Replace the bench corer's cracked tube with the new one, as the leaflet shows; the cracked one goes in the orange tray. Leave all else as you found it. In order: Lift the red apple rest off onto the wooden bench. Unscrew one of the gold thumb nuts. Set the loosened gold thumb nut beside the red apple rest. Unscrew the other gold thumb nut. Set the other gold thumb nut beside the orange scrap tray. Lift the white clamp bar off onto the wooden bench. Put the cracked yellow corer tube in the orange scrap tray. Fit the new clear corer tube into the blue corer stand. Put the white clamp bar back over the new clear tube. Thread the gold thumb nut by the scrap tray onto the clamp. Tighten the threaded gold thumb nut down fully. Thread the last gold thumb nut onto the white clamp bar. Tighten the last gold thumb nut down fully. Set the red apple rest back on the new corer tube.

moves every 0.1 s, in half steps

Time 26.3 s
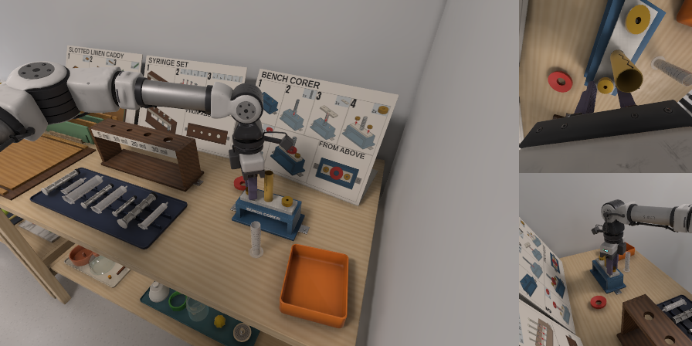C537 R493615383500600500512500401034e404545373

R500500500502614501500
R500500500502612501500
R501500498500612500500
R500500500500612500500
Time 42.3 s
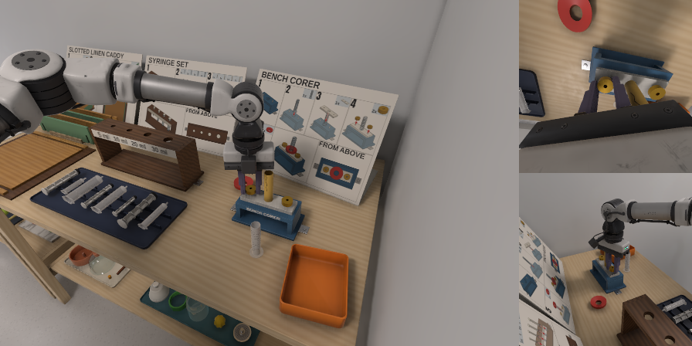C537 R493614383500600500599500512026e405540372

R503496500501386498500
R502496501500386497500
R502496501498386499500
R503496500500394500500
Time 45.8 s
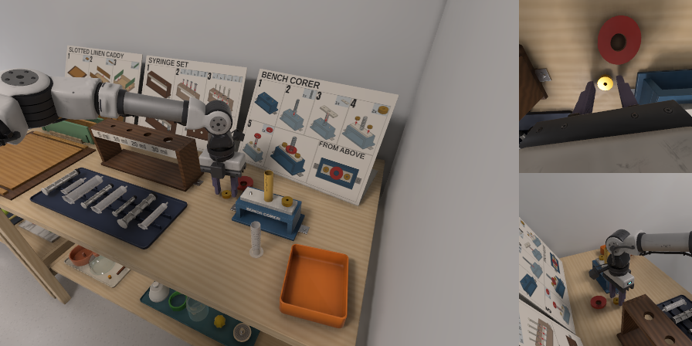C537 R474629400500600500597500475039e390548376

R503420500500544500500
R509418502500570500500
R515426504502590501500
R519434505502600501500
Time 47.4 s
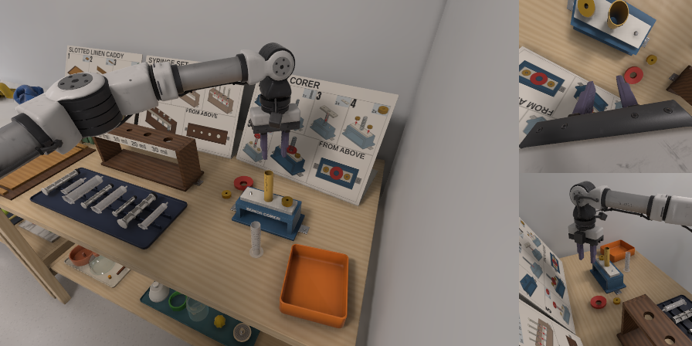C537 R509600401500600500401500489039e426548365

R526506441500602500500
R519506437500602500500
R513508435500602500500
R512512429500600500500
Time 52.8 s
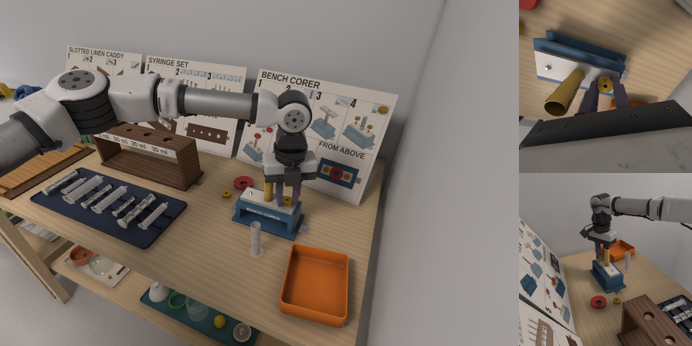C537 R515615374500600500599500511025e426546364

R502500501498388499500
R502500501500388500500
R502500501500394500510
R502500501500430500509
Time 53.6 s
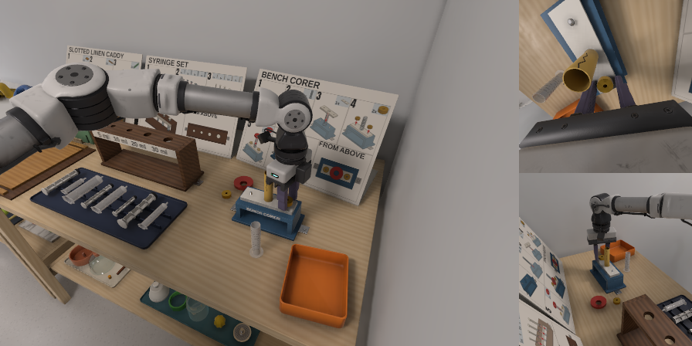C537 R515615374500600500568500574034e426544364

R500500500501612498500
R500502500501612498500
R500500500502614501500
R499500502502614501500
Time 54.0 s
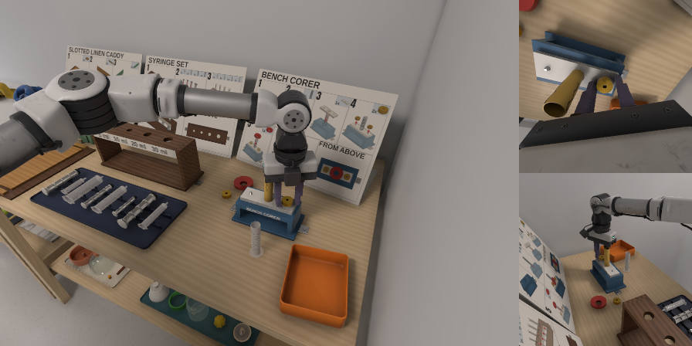C537 R515615374500600500600500510034e426546365

R500500500500612500500
R500502500500612500500
R500500500500612500500
R500500500503612500500
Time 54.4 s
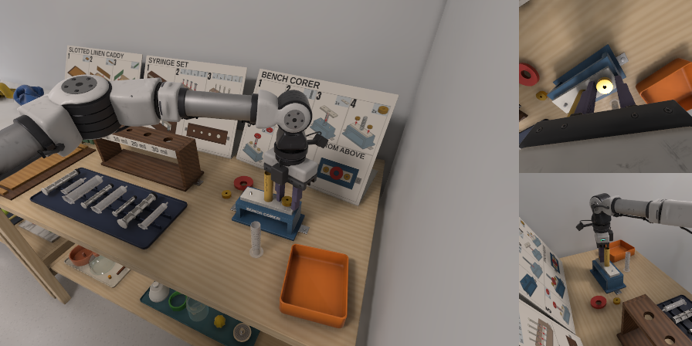C537 R515615374500600500574500433034e426549365

R499500502503614500500
R500500500500614500500
R500500500500612500500
R500500500500612500500
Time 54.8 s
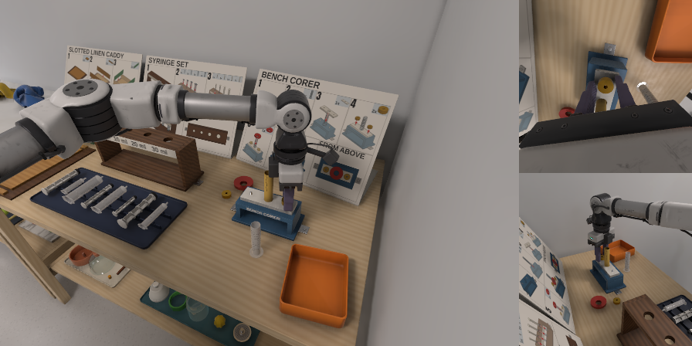C537 R515615374500600500489500401034e425551366

R500500500502612501500
R500500500502612501500
R501500498500614500500
R500500500500614500500
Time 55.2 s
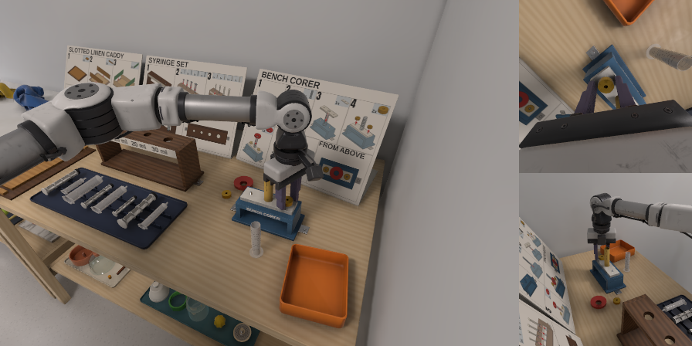C537 R515615374500600500419500442034e425552366

R500500500502612501500
R500500500502612501500
R500500500500614500500
R500500500500614500500
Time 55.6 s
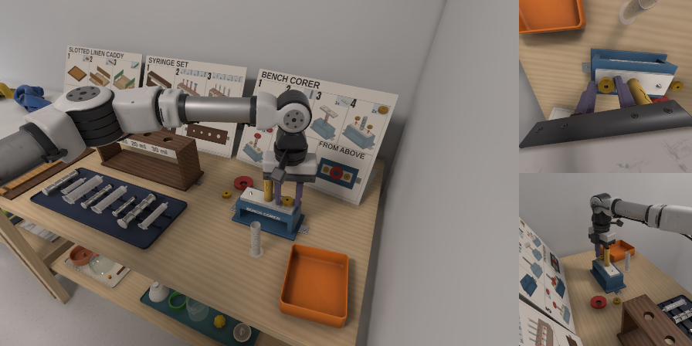C537 R515615374500600500402500521034e425553366

R500500500502612501500
R500500500502612501500
R500500500500606500487
R500500500500568500500
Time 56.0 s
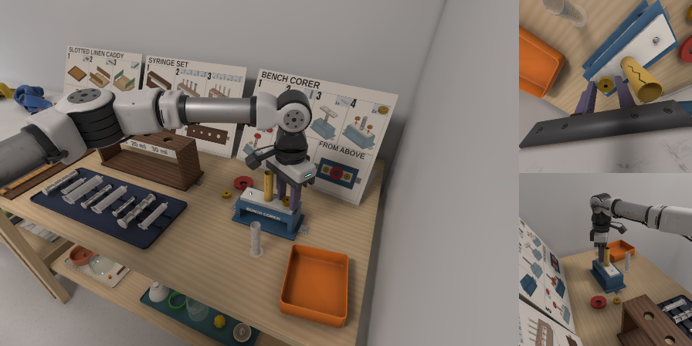C537 R515615374500600500449500586034e425554366

R500500500500528500500
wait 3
R500500500500500500493
R500500500500500500504
hold
hold
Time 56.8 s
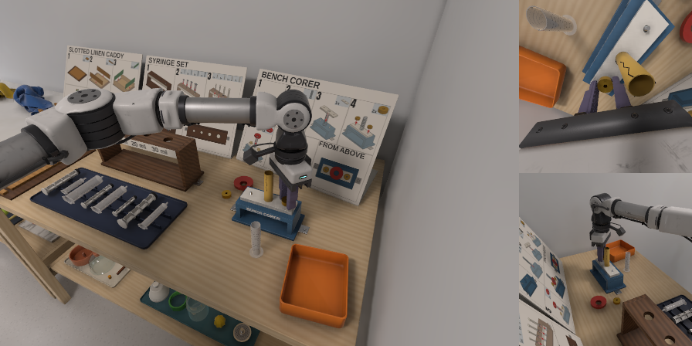C537 R515615374500600500460500592026e425555366

R501500498500454500500
R501500498500408500500
R501500498500388500500
R501500498498388499500
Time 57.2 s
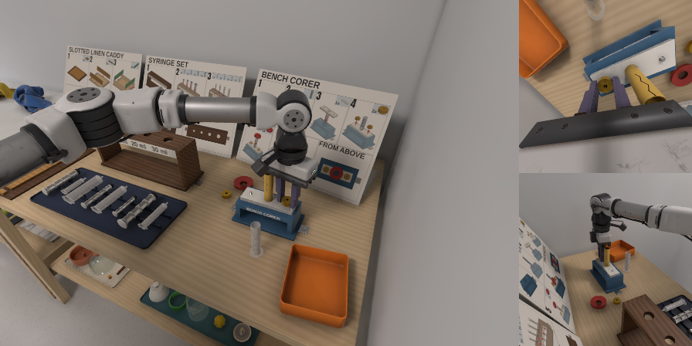C537 R515615374500600500413500549026e425554366

R501500498498388499500
R501500498498386499500
R501500498498386499500
R501500498498388499500
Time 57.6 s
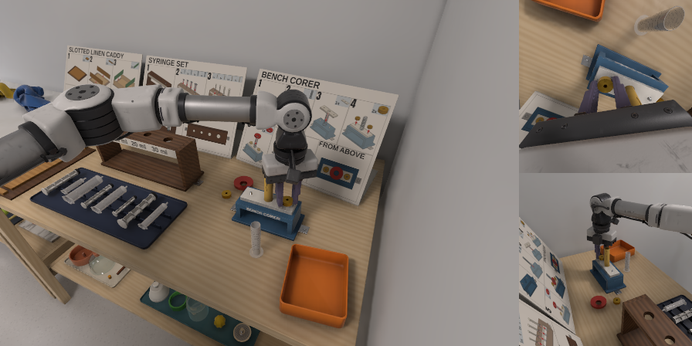C537 R515615374500600500405500468026e425553366

R501500498498388499500
R503500500498388499500
R503500500498386499500
R503500500501386498500
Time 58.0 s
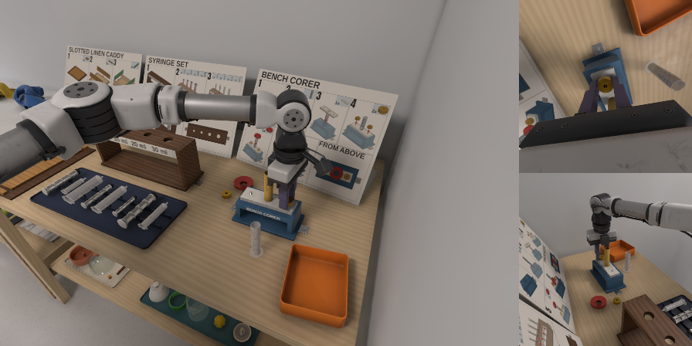C537 R515615374500600500460500408026e425551366

R503500500501388498500
R503500500498388499500
R503500500498386499500
R503500500501386498500
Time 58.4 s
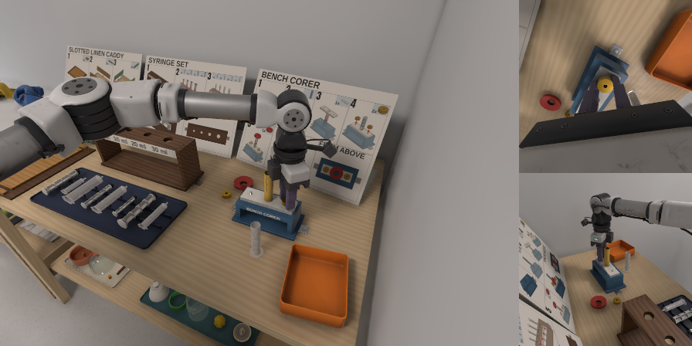C537 R515615374500600500542500409026e426549365

R503500500501388498500
R503500500498388499500
R503500500498388499500
R503500500498386499500
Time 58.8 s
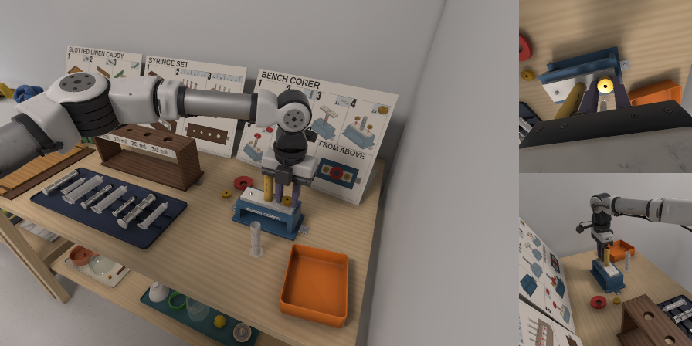C537 R515615374500600500595500469026e426547365

R503500500498386499500
R503500500500388500500
R503500500500388500500
R503500500501386498500
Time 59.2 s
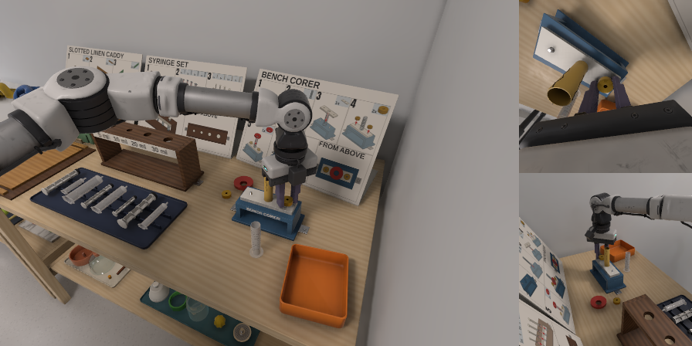C537 R515614374500600500586500550026e426545364

R503500500500386497500
R503500500498394499510
R502500501498432499508
R500500500500480500500
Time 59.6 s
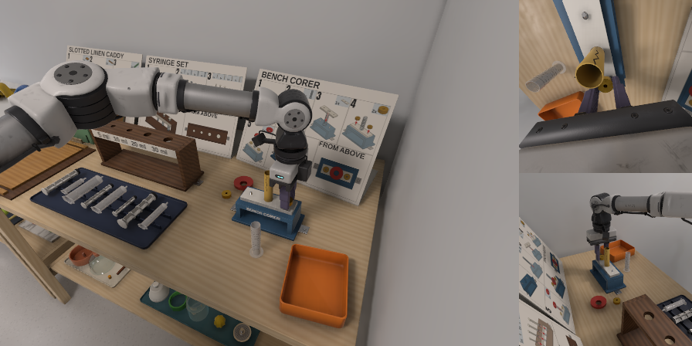C537 R515614374500600500542500591025e426543363

R500500500500540500500
R500500500500588500500
R500500500500608500500
R500500500503612500500
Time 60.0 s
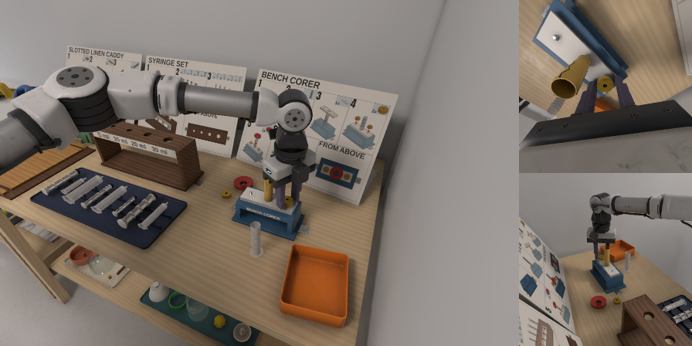C537 R515614374500600500587500549034e426544364

R500502500503612500500
R499500502500614500500
R499500502500614500500
R500500500500612500500
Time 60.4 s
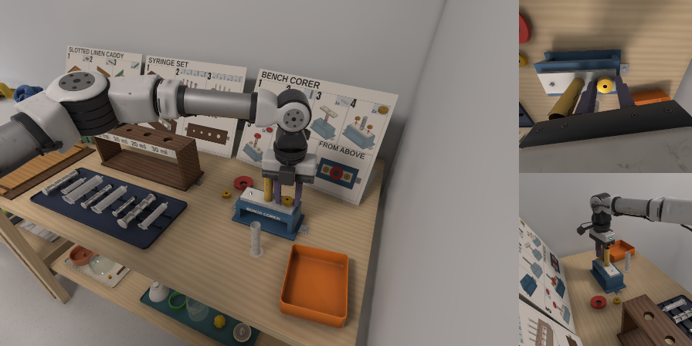C537 R515614374500600500595500468034e426547365

R500502500502612501500
R500500500502612501500
R500500500500612500500
R500500500500614500500
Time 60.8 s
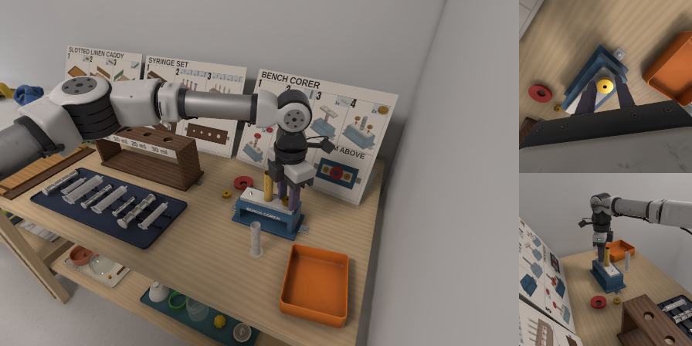C537 R515615374500600500540500408034e426549365

R500500500500614500500
R500500500500612500500
R500500500500612500500
R500500500500612500500
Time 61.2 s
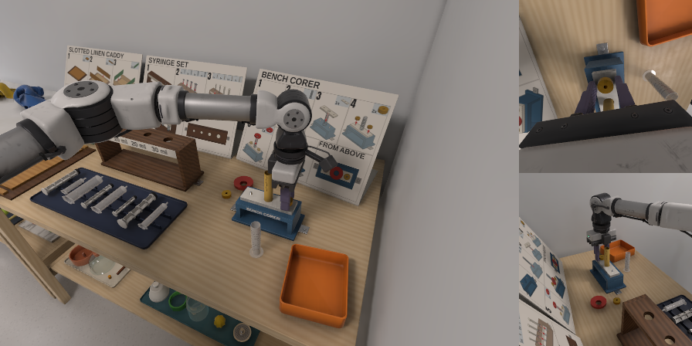C537 R515615374500600500459500409034e425551366

R500500500501612498500
R502500501503614500500
R500500500502614501500
R501500498502612501500
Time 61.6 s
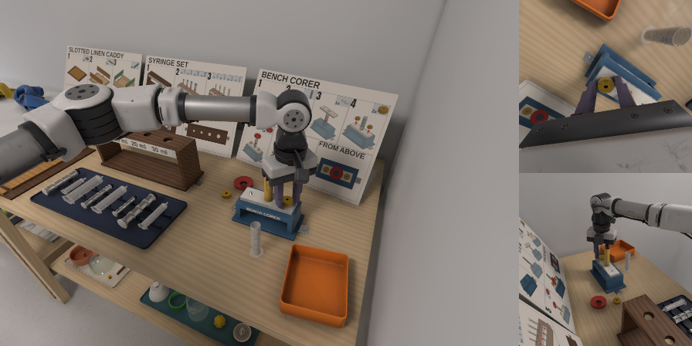C537 R515615374500600500405500470034e425552366

R500500500500612500500
R500500500500614500500
R500500500502612501500
R500500500502612501500
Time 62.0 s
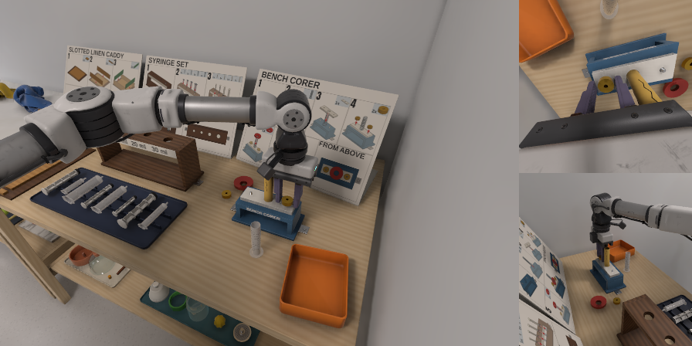C537 R515614374500600500409500541034e425554366

R500500500500614500500
R500500500500606500488
R500500500502568501500
R500500500502528501500
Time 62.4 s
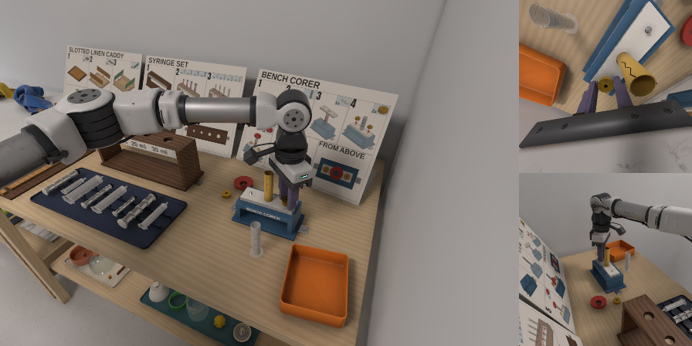C537 R515614374500600500459500591026e425554366

hold
R500500500500500500493
hold
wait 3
R501500498498454499500
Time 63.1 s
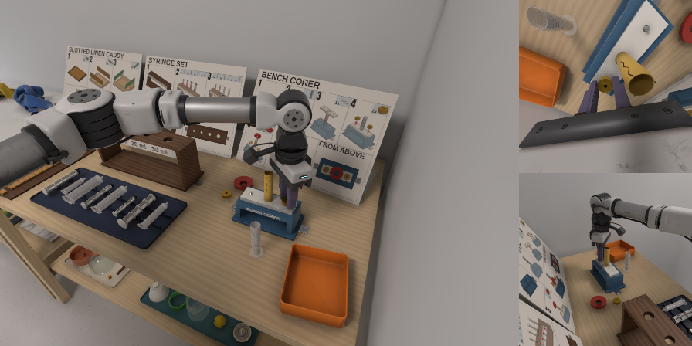C537 R515614374500600500460500591026e425554366

R501500498498408499500
R501500498498390499500
R501500498498388499500
R501500498498386499500
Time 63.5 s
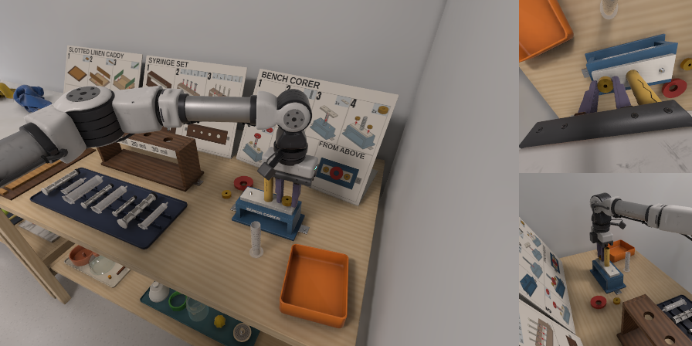C537 R515614374500600500405499530026e425553366

R501500498498386499500
R501500498498388499500
R501500498498388499500
R501500498500386497500
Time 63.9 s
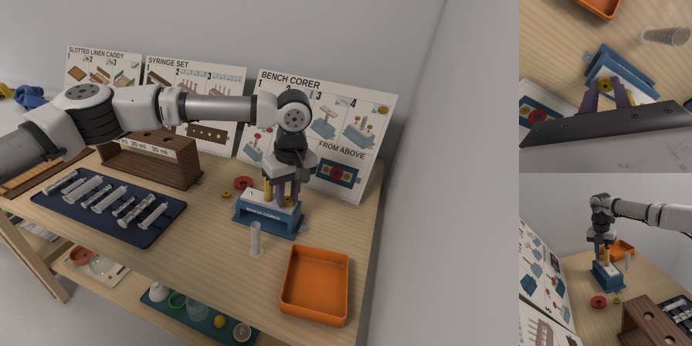C537 R515614374499600500414499449026e426552366

R503500500500386497500
R503500500500388497500
R503500500500388497500
R503500500500388497500
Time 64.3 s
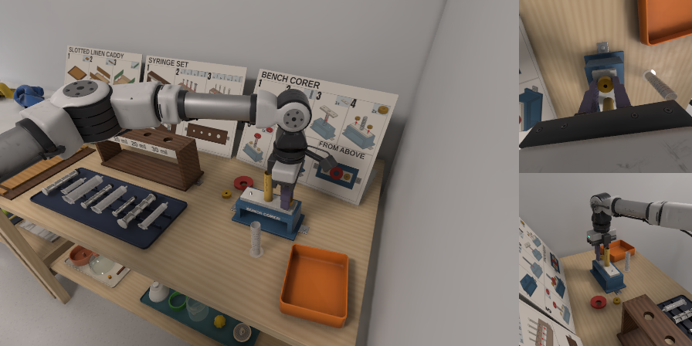C537 R515614374500600500480500402026e425551365

R503500500500386497500
R503500500498386499500
R503500500498388499500
R503500500498388499500
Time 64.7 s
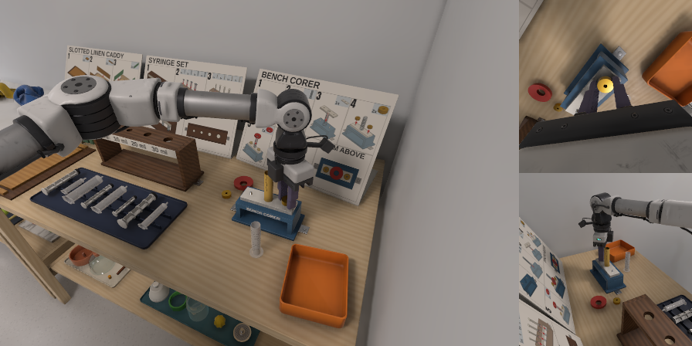C537 R515614374500600500559500419026e425549365

R503500500498386499500
R503500500500386500500
R503500500501388498500
R503500500500388497500
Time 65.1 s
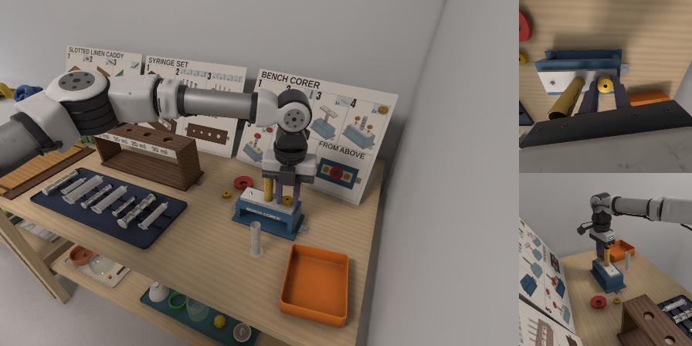C537 R515614374500600500599500490026e426547365

R502500501498386499500
R502500501498386499500
R502500501498388499500
R502500501500388500500
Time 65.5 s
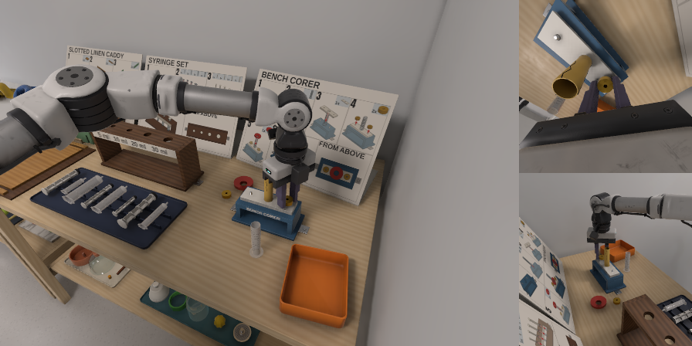C537 R515614374500600500581500559026e426544364

R502500501500394500510
R502500501500430500508
R502500501500478500500
R500500500501540498500
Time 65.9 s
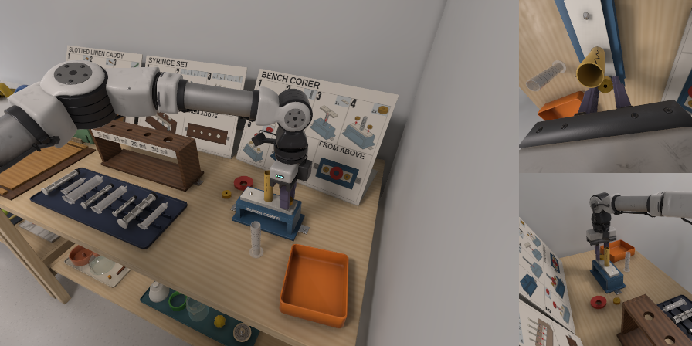C537 R515614374500600500545500589029e427543363

R500500500501588498500
R500500500500610500500
R500500500502614501500
R500502500502614501500
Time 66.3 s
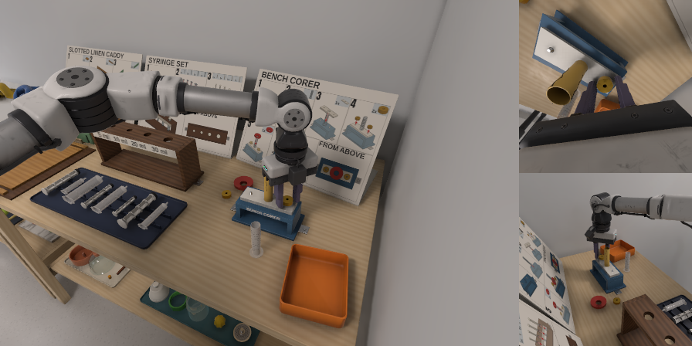C537 R515614374500600500595500530034e426545364

R500500500500612500500
R499500502500612500500
R499500502500612500500
R500502500502614501500
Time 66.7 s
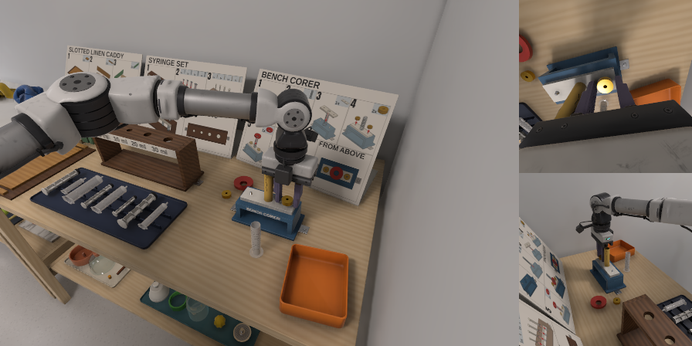C537 R515614374500600500586500450034e426547365

R500500500503614500500
R500500500500612500500
R500500500500612500500
R501500498500612500500
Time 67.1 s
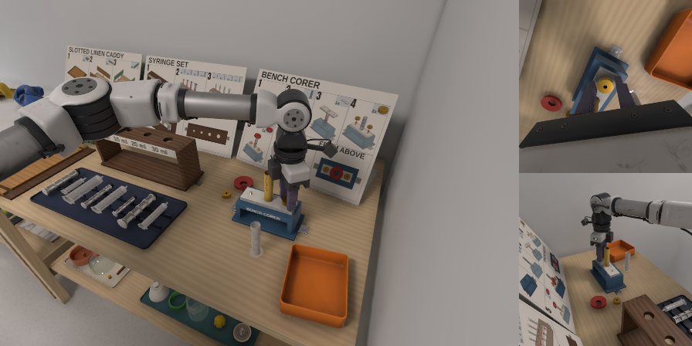C537 R515614374500600500520500402034e425550365

R500500500500612500500
R500500500502614501500
R500500500502614501500
R500500500500612500500
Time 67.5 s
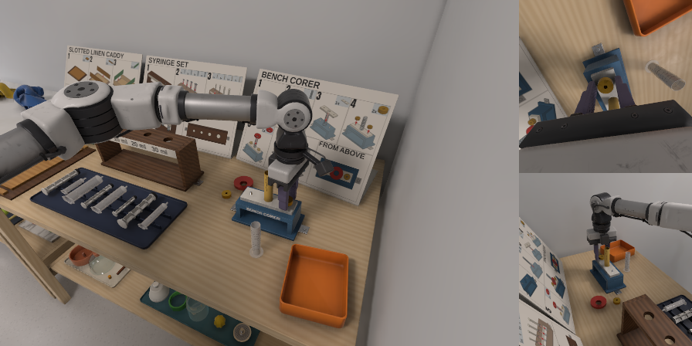C537 R515614374500600500441500420034e426551366

R500500500500612500500
R500500500500612500500
R500500500500614500500
R500500500500614500500
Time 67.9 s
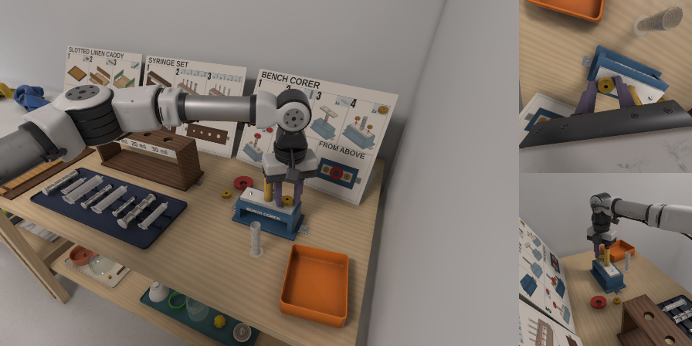C537 R515614374500600500400500490034e425553366

R500500500502612501500
R500500500503612500500
R500500500500612500500
R500500500500612500500
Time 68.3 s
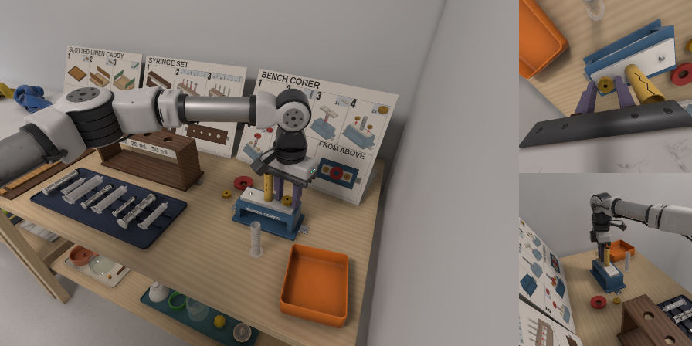C537 R515614374500600500426500567034e425554366

R501500498500606500488
R500500500502570501500
R500500500502528501500
R500500500500506500500
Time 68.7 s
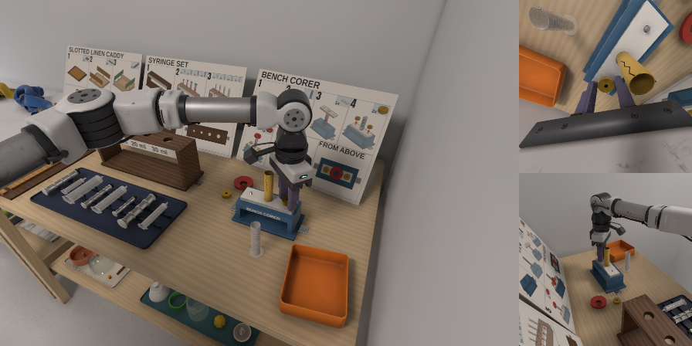C537 R515614374500600500460500591028e425554366

hold
R500500500500500500493
hold
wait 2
R501500498500454500500
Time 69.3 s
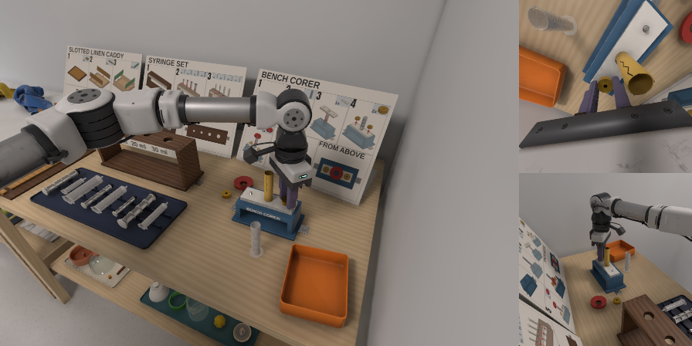C537 R515614374500600500457500590026e425554366

R501500498498406499500
R501500498498388499500
R501500498498388499500
R501500498498388499500
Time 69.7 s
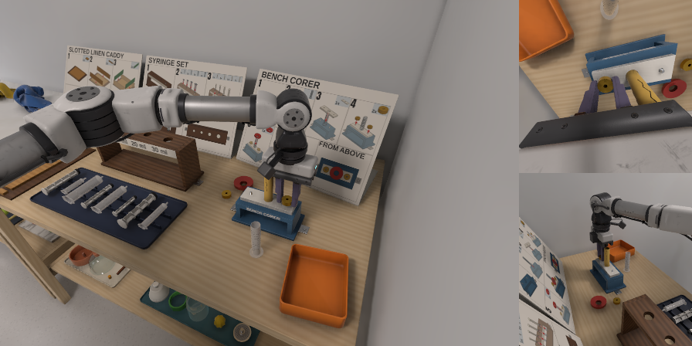C537 R515614374500600500405500530026e425553366

R501500498498388499500
R501500498498388499500
R501500498498386499500
R501500498498386499500
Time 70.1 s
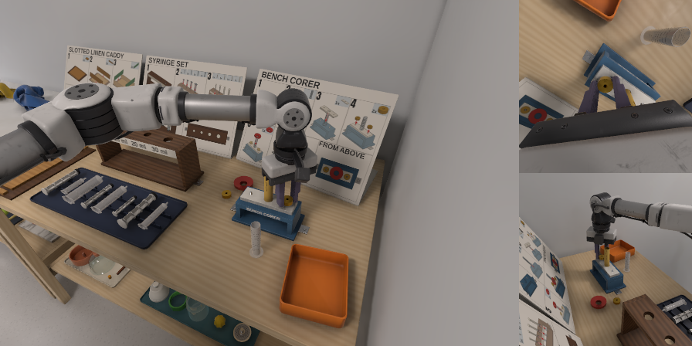C537 R515614374500600500414500449026e425552366

R503500500498388499500
R503500500498388499500
R503500500501386498500
R503500500501386498500
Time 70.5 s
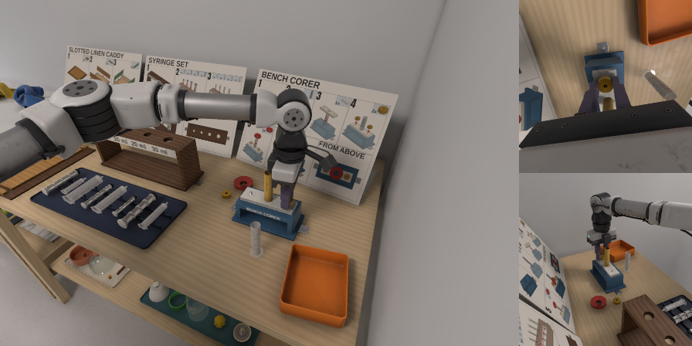C537 R515614374500600500480500402026e425551365

R503500500498388499500
R503500500498388499500
R503500500500388497500
R503500500501386498500
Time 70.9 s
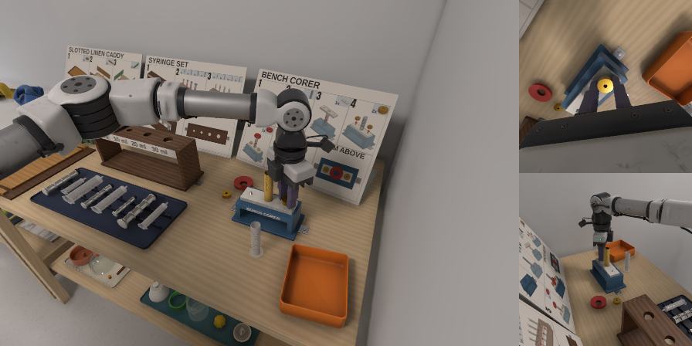C537 R515614374500600500559500419026e425549365

R503500500498386499500
R503500500498388499500
R503500500500388500500
R503500500500386500500
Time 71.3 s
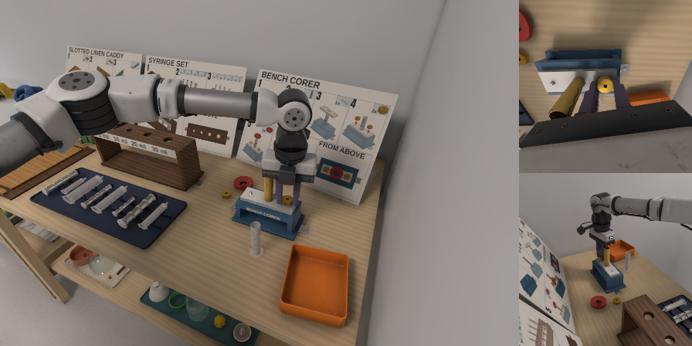C537 R515614374500600500599500490026e426547365

R503500500500386497500
R502500501500388497500
R502500501498388499500
R502500501500386500500
